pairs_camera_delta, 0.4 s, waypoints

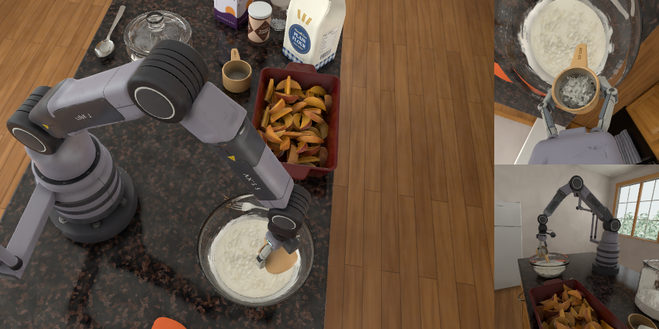R 59 176 862, -5 54 84, 80 -48 35, 67. Camera 973, 3 -53 -85

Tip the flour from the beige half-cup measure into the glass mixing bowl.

position x=+2 y=+3 z=+5 rotation rx=-8.8 ry=+13.2 rz=-20.8 grip=-10
